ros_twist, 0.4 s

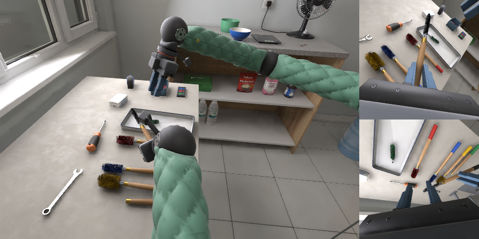R 883 -302 234, 27 27 -93, -69 72 1, 36. L 832 -119 149, 45 -62 -65, -72 -67 14, 17. Camera 680 308 577, 14 -79 -59, -98 -20 4

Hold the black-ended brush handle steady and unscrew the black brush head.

right_twist: {linear: {x: -0.117, y: 0.120, z: 0.149}, angular: {x: -0.16, y: 0.43, z: 0.63}}
right_gripper: {position: 0.036}
left_twist: {linear: {x: -0.010, y: 0.077, z: 0.049}, angular: {x: -0.28, y: -0.23, z: -0.85}}
left_gripper: {position: 0.000}
